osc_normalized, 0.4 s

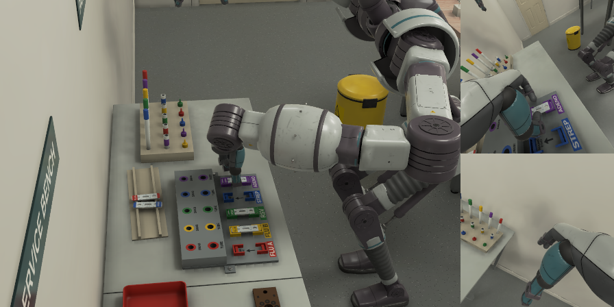R 659 -160 283, 0 0 -100, 100 0 0, 119, tips 21 -14 152, 30 130 154, 6 130 155. L 622 417 23, -8 5 -100, -9 99 5, 15, tips 24 -33 133, 26 -83 135, 9 -54 93. Camera 792 1739 1014, -10 -82 -57, -99 11 1

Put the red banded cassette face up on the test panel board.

[0.000, 0.000, 0.000, 0.000, 0.000, 0.000, -1.00, 0.000, 0.000, 0.000, 0.000, 0.000, 0.000, 0.000, 0.000, 0.000, 0.175, 0.052, 0.214, 0.012, -0.017, 0.312, 0.75, 0.000, 0.000, 0.000, 0.000, 0.000, 0.000, 0.000, 0.000, 0.000]
